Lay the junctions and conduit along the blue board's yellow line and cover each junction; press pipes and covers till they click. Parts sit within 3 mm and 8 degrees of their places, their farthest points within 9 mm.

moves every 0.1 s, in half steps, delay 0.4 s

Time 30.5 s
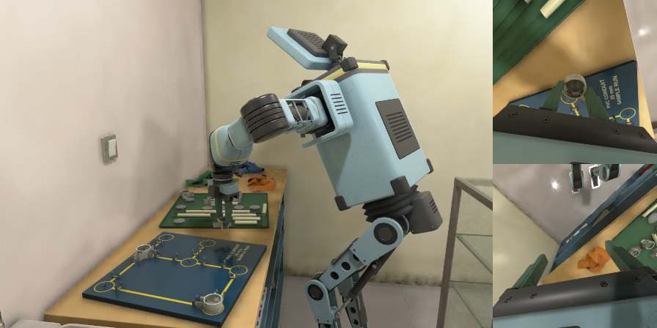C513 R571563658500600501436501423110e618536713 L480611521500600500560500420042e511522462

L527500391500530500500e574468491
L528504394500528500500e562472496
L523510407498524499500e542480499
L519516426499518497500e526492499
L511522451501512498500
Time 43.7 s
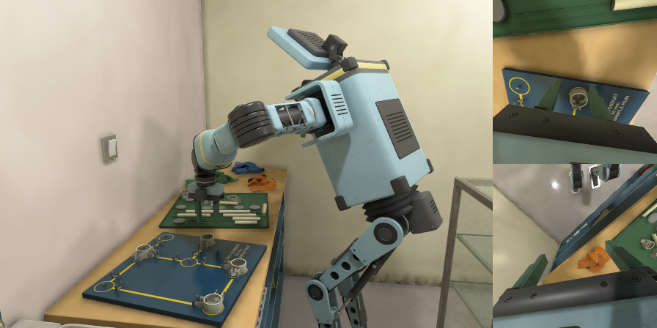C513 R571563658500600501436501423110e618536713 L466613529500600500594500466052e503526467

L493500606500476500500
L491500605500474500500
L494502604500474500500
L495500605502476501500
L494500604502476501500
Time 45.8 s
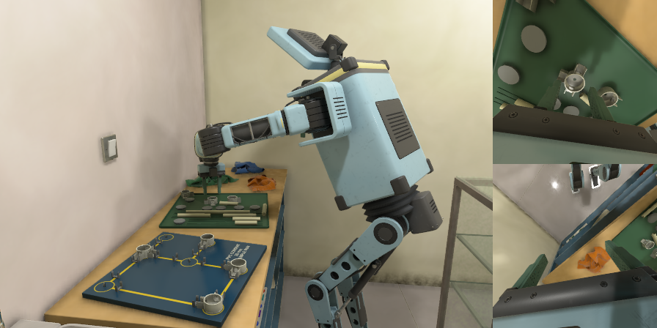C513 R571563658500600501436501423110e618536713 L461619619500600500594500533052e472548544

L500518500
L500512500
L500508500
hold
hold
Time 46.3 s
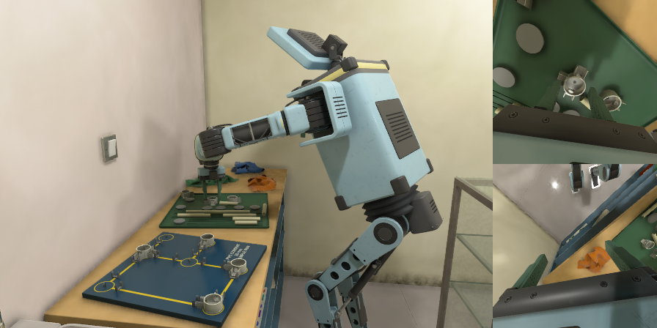C513 R571563658500600501436501423110e618536713 L461623619501600500594499533052e473550544

L500500500499500502479
hold
L500498500500500500500
hold
hold
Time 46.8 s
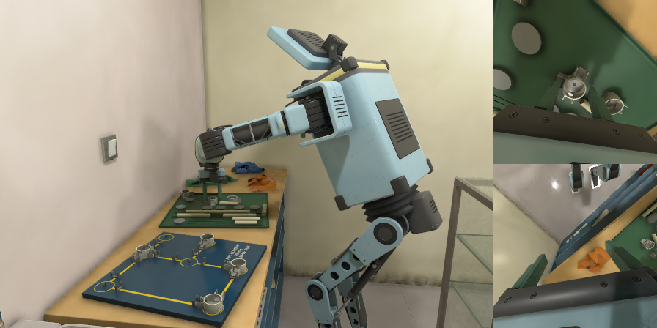C513 R571563658500600501436501423110e618536713 L461624619500600500594500533052e473551545

hold
L500492500
L500480500
L500468500
L499460497500502500500
L499454477500514500500
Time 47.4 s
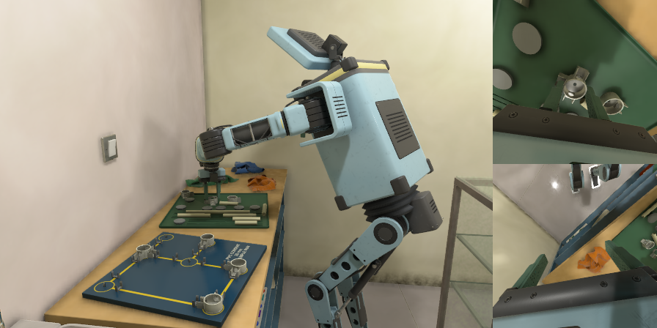C513 R571563658500600501436501423110e618536713 L461624619500600500594500533042e473551545

L498452451500528500500
L498466427501536498500
L498482414499538497500
L498496407498540499500
L498500407498540499500
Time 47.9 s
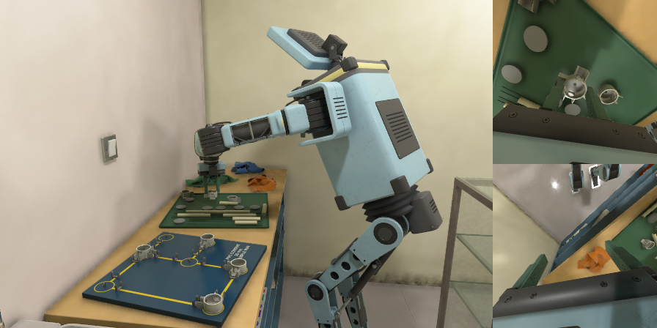C513 R571563658500600501436501423110e618536713 L461616617500600500596500529042e472547541

L498500407498538499500
L498500407501538498500
L497500408501538498500e522478421
L498500409498538499500
L498498409498538499500
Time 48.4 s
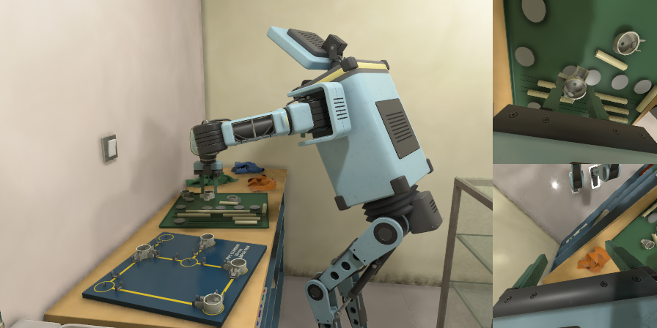C513 R571563658500600501436501423110e618536713 L460611595500600500600500494042e472542519

L498500407500538500500
L498500407500538500500
L497500408499538497500
L497500408499540497500
L498500407500540500500
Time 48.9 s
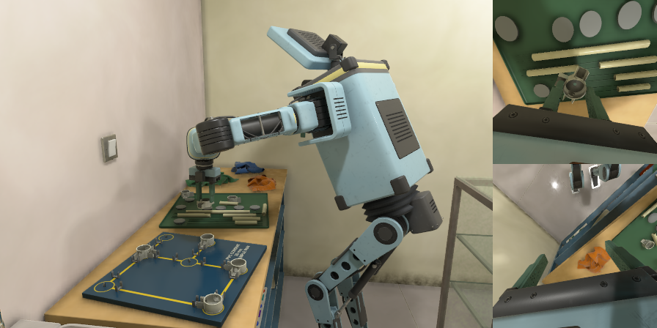C513 R571563658500600501436501423110e618536713 L460611570500600500591500459042e478537497

L499500408500538500500
L498500409498538499500
L497500408498538499500
L497498408500540500500
L499498408501540498500
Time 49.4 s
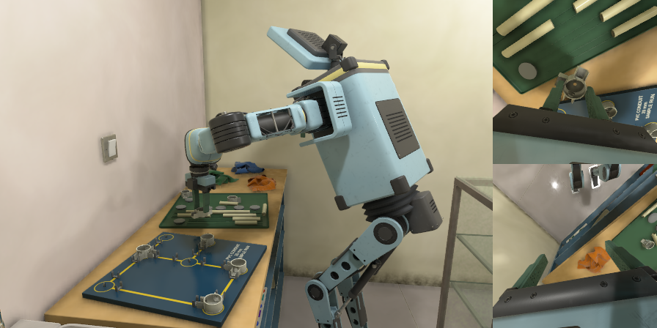C513 R571563658500600501436501423110e618536713 L458611547500600500573500432042e490532478

L499500408501538498500e549484466
L499500408500538500500e550488469
L497500408500540500500
L499502408498540499500
L497504408498538499500
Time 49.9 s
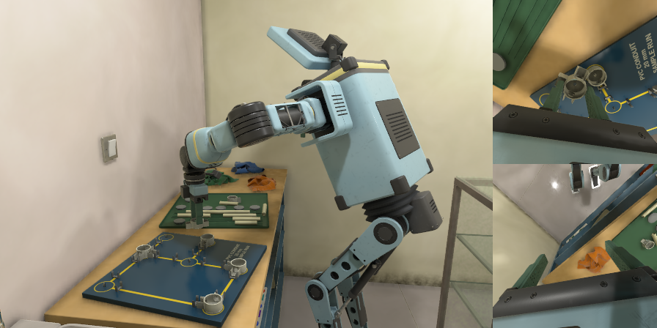C513 R571563658500600501436501423110e618536713 L458611520500600500541500409042e504525466

L497510416500536500500
L498516426500534500500
L499520449500526500500e509502496
L499518474500516500500e504510498
L499512490e497506501
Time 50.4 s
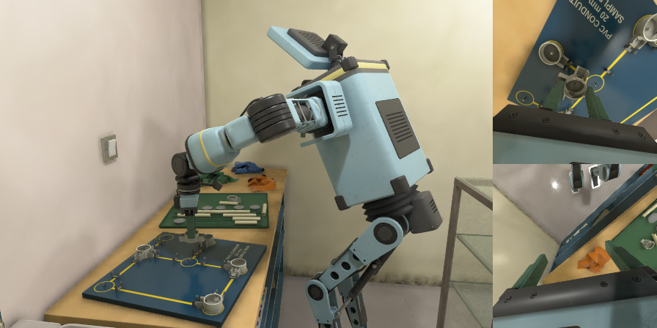C513 R571563658500600501436501423110e618536713 L457611495500600500507500400042e515521459

hold
hold
hold
L502508501
L502516501500498500500
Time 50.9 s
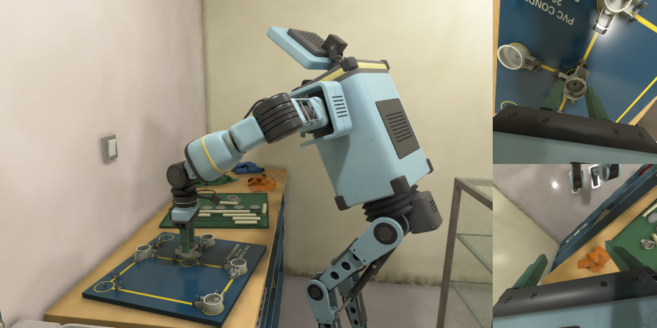C513 R571563658500600501436501423110e618536713 L456616483500600500487500401042e518521458

L502522501
L500522500
L500518500
L500512500
hold
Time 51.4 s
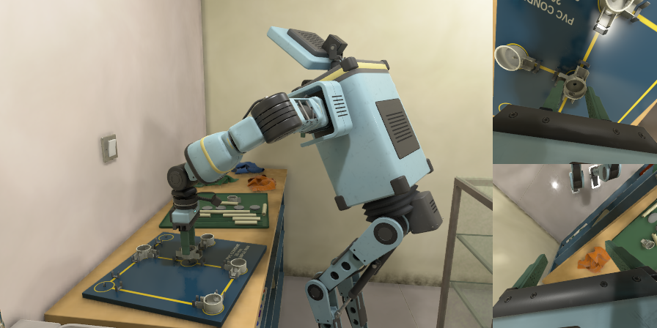C513 R571563658500600501436501423110e618536713 L456617484500600500488500401042e517521458

L502502501
hold
hold
L502500501501500498510
hold
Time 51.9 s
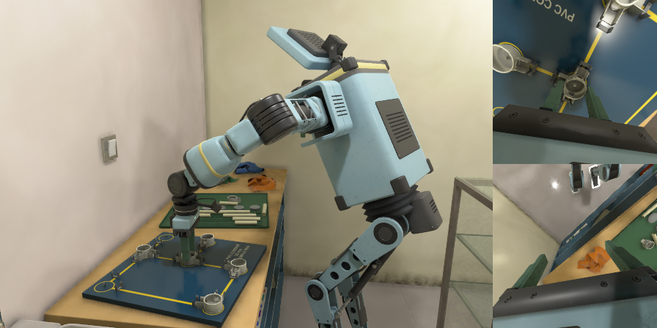C513 R571563658500600501436501423110e618536713 L456621484500600500488500401042e515522459

L500500500
hold
L500494500
L500480500
L491468508500492500500
L476464523500480500500
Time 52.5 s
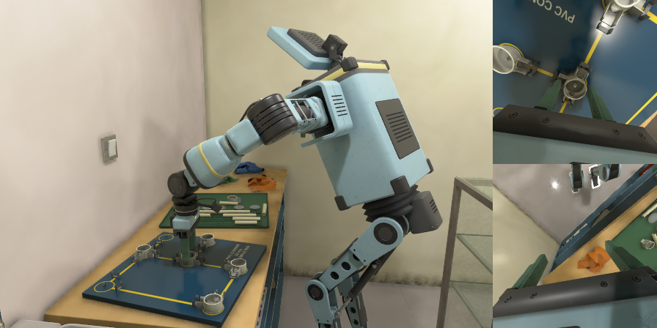C513 R571563658500600501436501423110e618536713 L457622484500600500488500401052e515522459

L460470537500470500500
L448482547499466502500
L443494553499464502500
L443498553500464500500
L444500551500466500500
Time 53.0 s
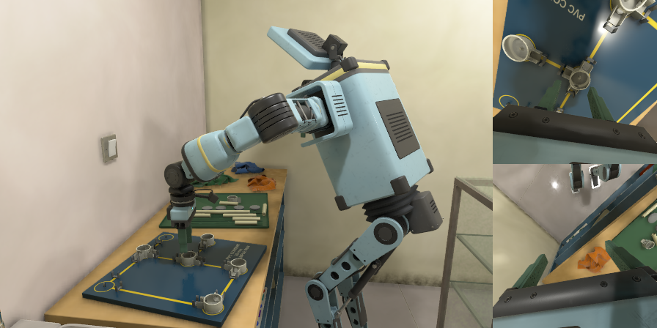C513 R571563658500600501436501423110e618536713 L453615487500600500498500400052e515521459

L446500550500468500500
L457500540500472500500
L471500527499482502500
L485500514499490502500
L494500506
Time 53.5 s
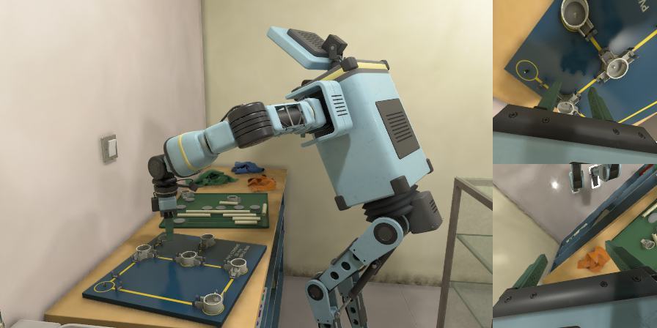C513 R571563658500600501436501423110e618536713 L438613501500600500530500405052e503526467

hold
hold
hold
B502499493
B505496481
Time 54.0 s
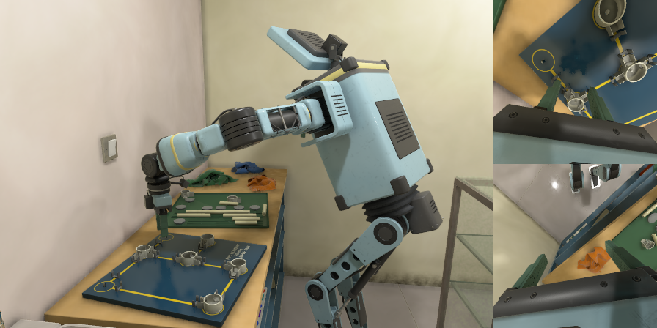C513 R571563658500600501436501423110e618536713 L433613506500600500542500409052e496529472

B508493467
B511490455
B514488444
B517487435
B518486429
B518484425
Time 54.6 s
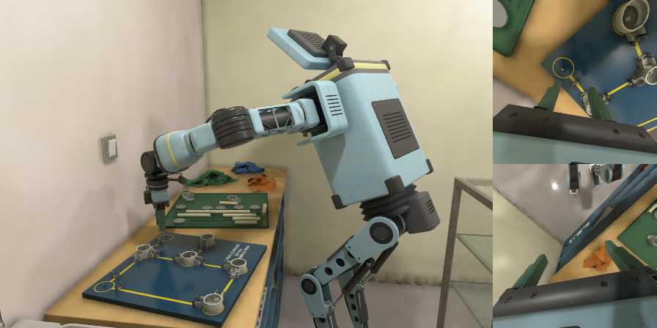C513 R577563663500600501431501428110e625536714 L428613521500600500536500407052e491529480

B518484424
B518484425
B518485430
B516487437
B513489446
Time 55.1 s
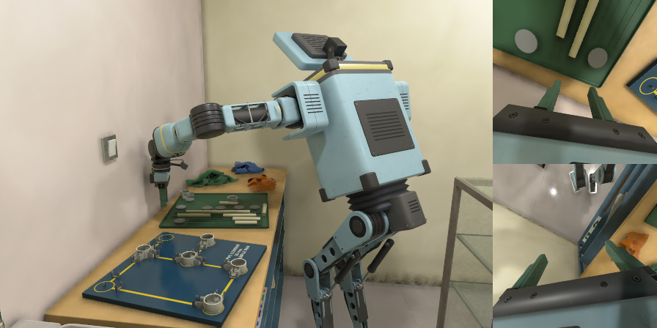C513 R599563679501600501415501448110e657536717 L419613580500600500510500401052e470529522

B511491457
B508494469
B504497483
hold
hold
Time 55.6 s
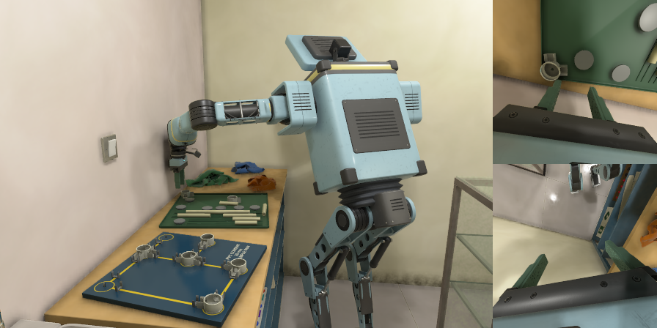C513 R623563689500600500405501469110e690536711 L425613634500600500487500401052e461529569

hold
hold
hold
L500514504500502500500
L499530506500504500500
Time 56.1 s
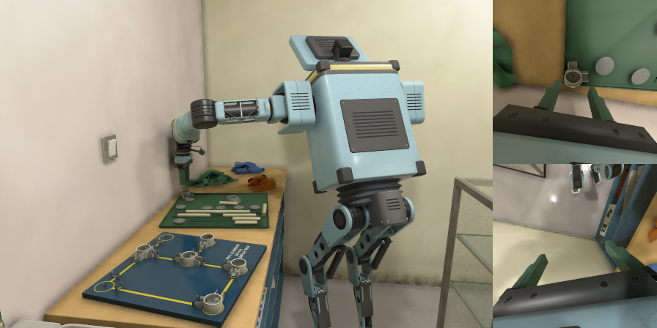C513 R628563689501600500404501473110e698536708 L427613643500600500483500402052e460529580

L499538506500504500500
L499536502
L501530503500502500500
L500524500
L500518500
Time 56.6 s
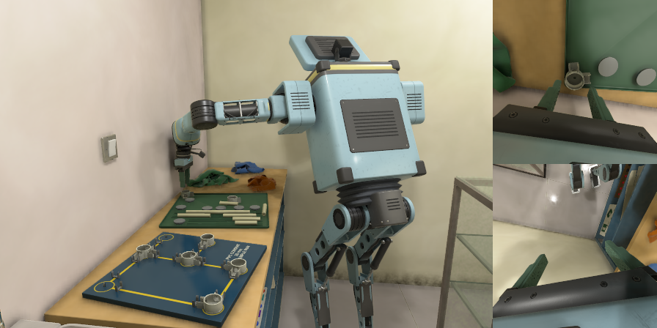C513 R628563689501600500404501473110e698536708 L427617645500600500481500402052e460530582

L500512500
L500506500
hold
hold
L500500500500500500479
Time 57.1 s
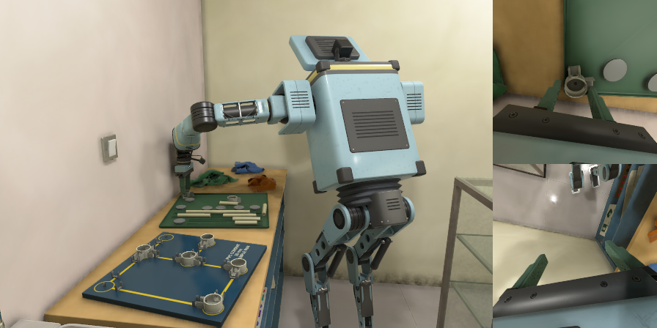C513 R628563689501600500404501473110e698536708 L427624645500600500480500402052e459532585

hold
hold
hold
hold
hold
L500490500
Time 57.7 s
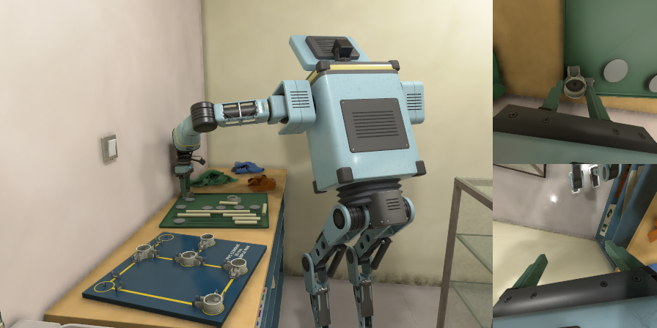C513 R628563689501600500404501473110e698536708 L427625645500600500480500402042e459533585

L500480500
L500468500
L500462496500498500500
L500454475500488500500
L500450447500476500500
L501462418500468500500
L500482399500466500500
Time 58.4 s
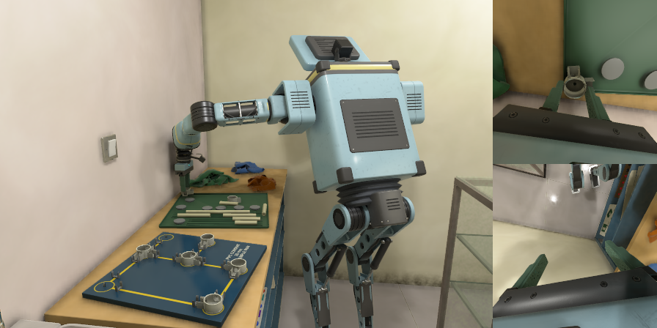C513 R628563689501600500404501473110e698536708 L427621645500600500480500402042e459531583

L499494392500466500500e531474425
L496498390500464500500
L495500391501464498500
L493500390498466499500
L490498391500466500500
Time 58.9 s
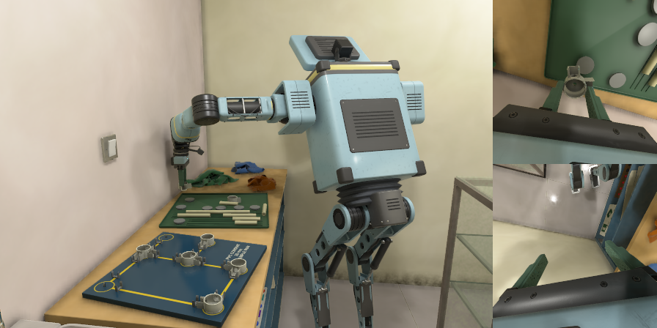C513 R628563689501600500404501473110e698536708 L427611629499600500501500400042e464524568

L489498390500466500500e537482452
L489500390500464500500e535490455
L489500393500464500500e530492464
L489500393500466500500e530492467
L490500391497466501500e528496470
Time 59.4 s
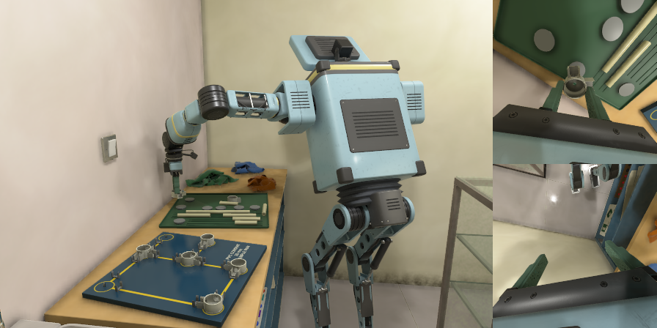C513 R628563689501600500404501473110e698536708 L425611599500600500533500406042e473517552

L490498391499466502500e526502471
L488498395500466500500e523506476
L490500407500470500500
L493500423500476500500
L497500445499482502500
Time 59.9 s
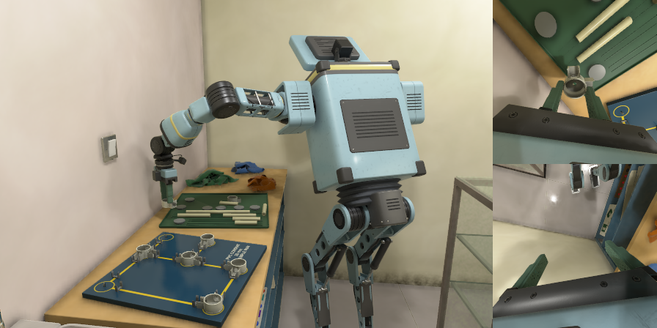C513 R628563689501600500404501473110e698536708 L422611570500600500562500422042e481515542

L498500467497488501500
L499500486
hold
hold
B499500500
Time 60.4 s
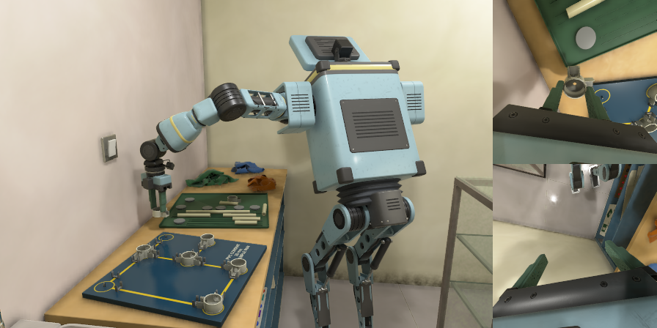C513 R628563689501600500404501473110e698536708 L420611548500600500579500439042e486516537

B495502500
B487506500
L499500497503500499500 B477511499
B468515498
B460518498
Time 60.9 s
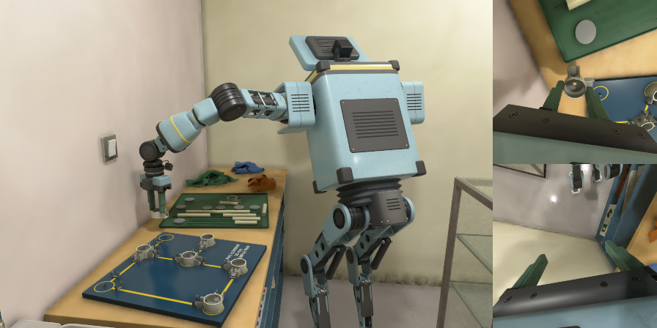C513 R628563689501600500404501473110e698536708 L419611545500600499581500441042e486516537

B452521498
L501500498 B446524497
B443526497
B440527497
B438528497
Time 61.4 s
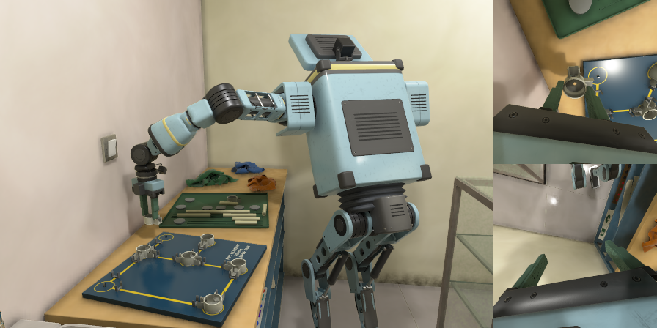C513 R626563672501600500404501474110e696536693 L416611529500600500581500441042e483516523

B438528497
B439528497
B442526497
B447524498
B453521498
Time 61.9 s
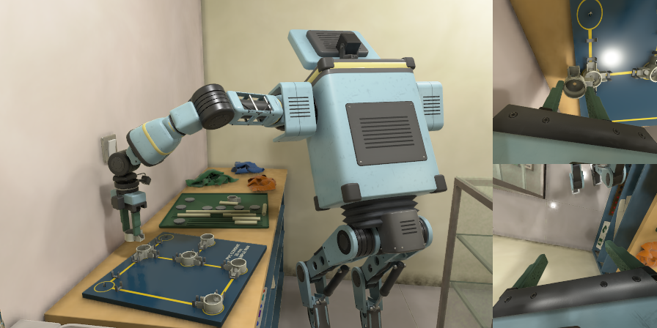C513 R621563637501600500403501475110e692536658 L411611496500600500580500440042e477516491

B460518498
B467515498
B476511499
B486506499
B495502500
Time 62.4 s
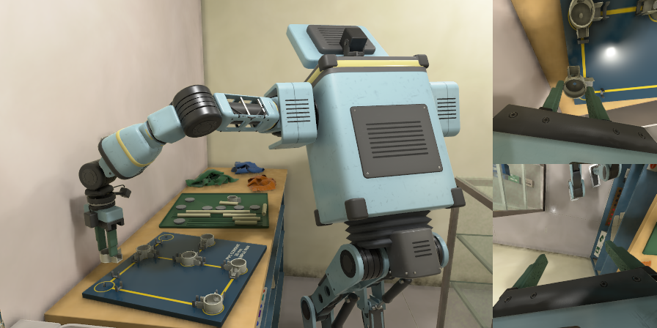C513 R617563605501600500403501476110e687536625 L405611467500600500580500439042e471516459

hold
hold
hold
hold
hold
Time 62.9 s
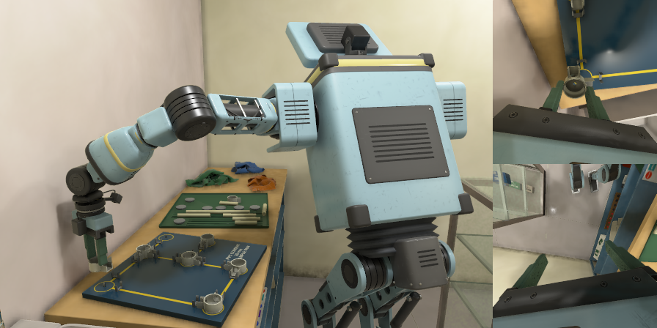C513 R615563595501600501403501476110e686536612 L403611457500600500579500439042e469517448

hold
L503502499
L512514486500496500500
L523528476500492500500
L521534480500492500500
L511534488
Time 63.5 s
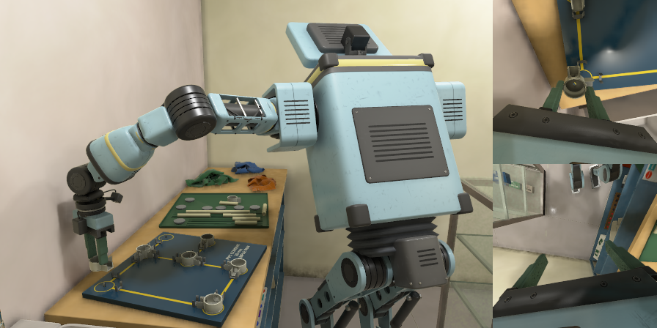C513 R615563596501600500403501476110e686536613 L403611458500600500579500439042e469516448

L502530497
L500524500
L500518500
L500512500
hold
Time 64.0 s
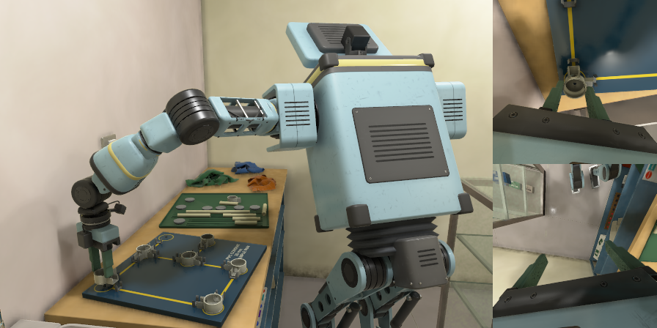C513 R615563596501600500403501476110e686536612 L407617454500600500582500443042e470519446

hold
L500500500
hold
L500500500500500500510
hold
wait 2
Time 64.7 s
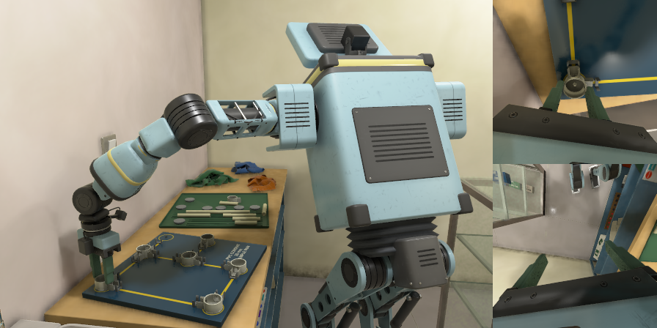C513 R615563596501600500403501476110e686536612 L407622454500600500582500443042e469521447

L500498500
L500486500
L502474504
L512464523500496500500
L523464550500494500500
L532474578500492500500e505460503
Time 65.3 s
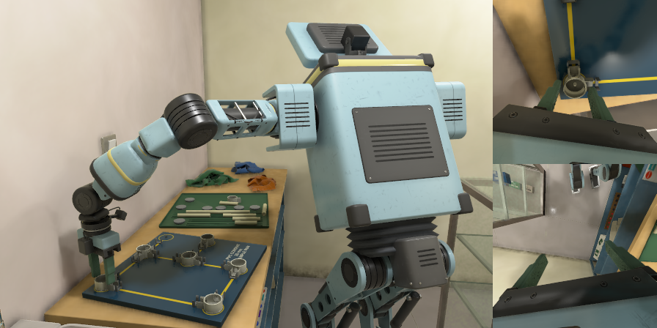C513 R615563596501600500403501476110e686536612 L407621454500600500582500443052e469521447

L541488594500490500500e499464511
L543496603500490500500e492468518
L545500604500490500500
L545500604502488501500
L545502604502488501500
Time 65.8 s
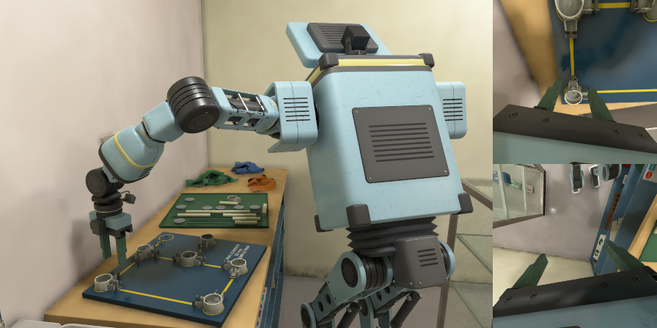C513 R615563596501600500403501476110e686536612 L412613466500600500585500447052e471512447

L545502604500488500500e473496531
L545502604500486500500e472504530
L543500603500486500500e470510533
L545500604500486500500e468516537
L545502604500486500500e466524540
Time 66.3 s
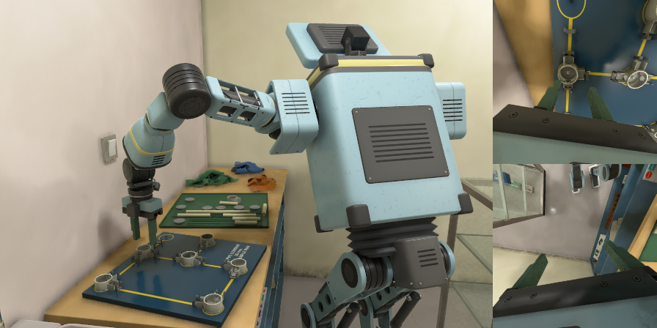C513 R615563596501600500403501476110e686536613 L425613494500600500590500456052e466505454

L546502602500486500500e465530542
L545500604500486500500e464538544
L543500603502486501500
L545502604502486501500
L545502604500484500500
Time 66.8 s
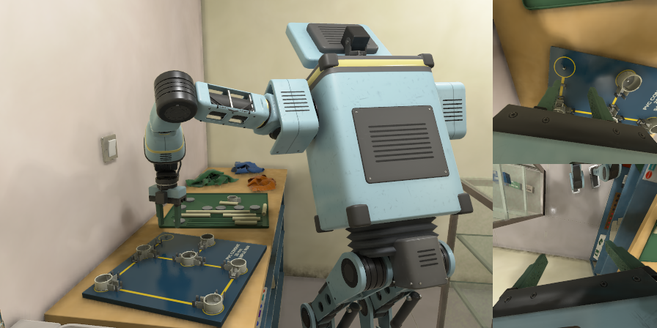C513 R615563596501600500403501476110e686536613 L438613521500600500595500467052e458508464

L545500604500484500500
L545500604500486500500
L545500604502488501500
L545500604502486501500
L545502604500486500500
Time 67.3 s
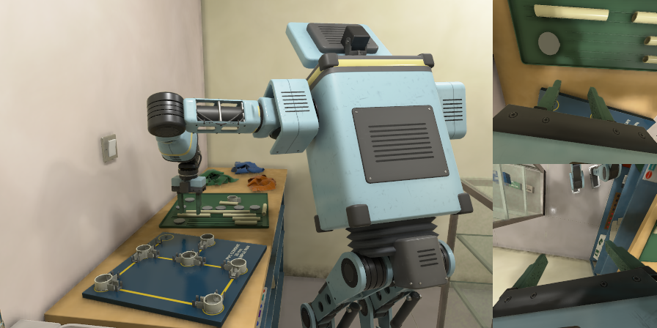C513 R615563596501600500403501476110e686536612 L450613549500600500598500480052e448520479

L546502602500488500500
L546500602500488500500e507544598
L545500604502488501500e514536602
L547500605502488501500e521532601
L547502603500488500500
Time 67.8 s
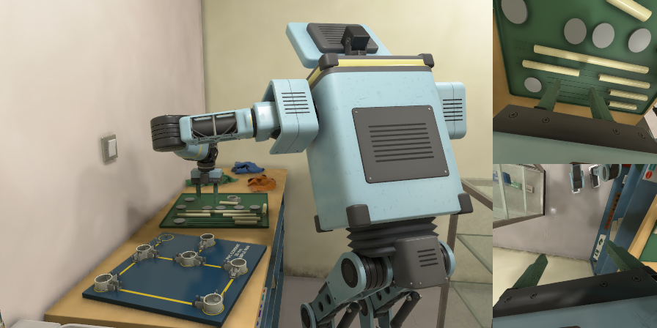C513 R615563596501600500403501476110e686536612 L463613577500600500600500493052e444536502

L546504602500490500500
L544506601502490501500
L539512589502492501500
L531518571502494501500
L519522543500496500500
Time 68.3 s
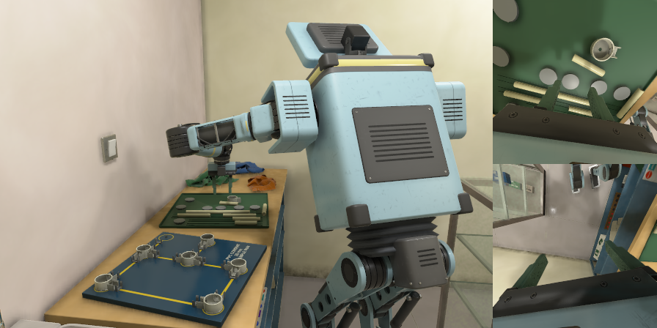C513 R615563596501600500403501476110e686536612 L475613604500600499600500504052e448546530

L509520521500496500500
L502514508
hold
hold
hold
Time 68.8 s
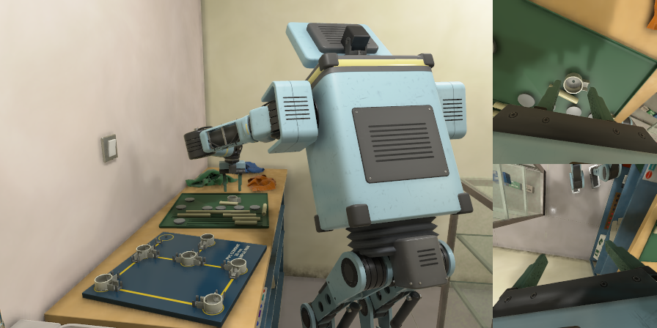C513 R615563596501600500403501476110e686536612 L484617623500600499599500510052e459552550

L500502488
L497506480
L496510482
L498512492
L499516497
L501520498
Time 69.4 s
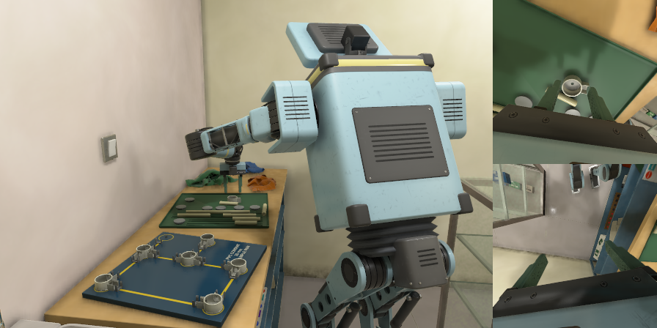C513 R615563596501600500403501476110e686536612 L484619623500600500599500511052e460553550

L501518498
L500512500
hold
L500502500
L500500500502500501479
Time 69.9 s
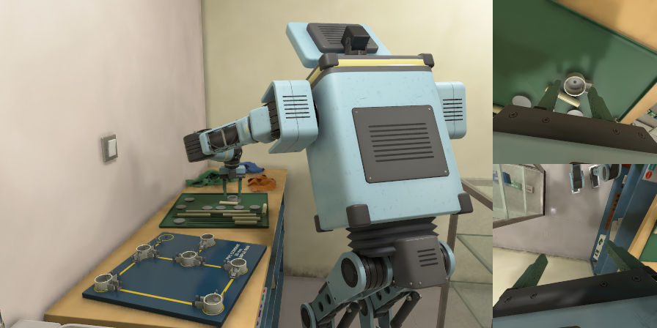C513 R615563596501600500403501476110e686536612 L483622620500600500599500511052e459554548

hold
hold
hold
hold
hold
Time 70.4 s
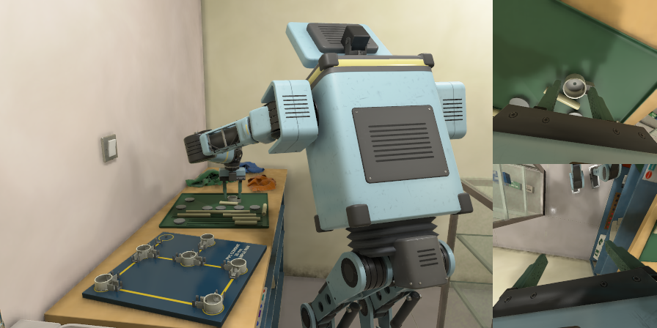C513 R615563596501600500403501476110e686536612 L484624620500600500599500511052e459555548

L500492500
L500480500
L500468500
L498460499498504499500
L491456483498516499500
L482456467501528498500
L472466452501536498500
